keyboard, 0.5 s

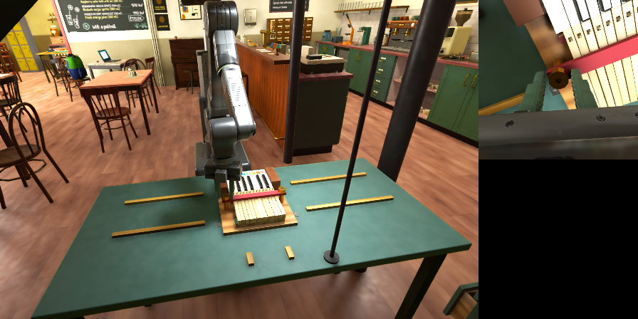R -61 497 656, 0 100 1, 99 0 -16, 32. Base. Camera 1323, -2 49 87, 100 3 0

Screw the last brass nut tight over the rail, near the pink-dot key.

> d1 q56
